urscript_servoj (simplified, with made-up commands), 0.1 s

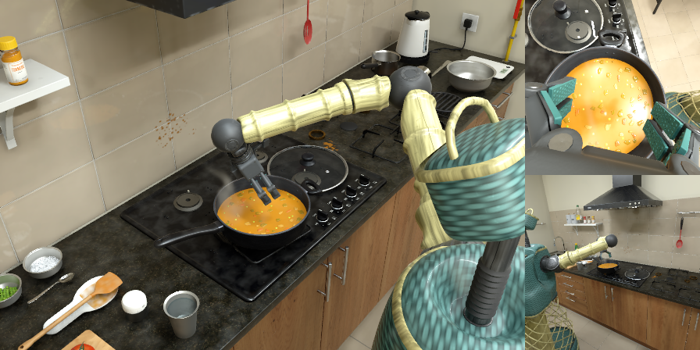R joints 138 64 40 110 -82 -105 -7, 601 -532 183, -28 -36 -89, -69 72 -8, 112. Torso joints 629. Base. Camera 162 608 1098, 29 -76 -58, -94 -35 -1
servoj([2.4036, 1.1175, 0.6920, 1.9155, -1.4388, -1.8319, -0.1280])
rq_move(0)
set_torso([0.629])
set_base([0.000, 0.000, 0.0000])

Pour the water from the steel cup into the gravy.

servoj([2.3488, 1.0148, 0.7009, 1.9728, -1.4521, -1.8032, -0.1327])
set_torso([0.630])
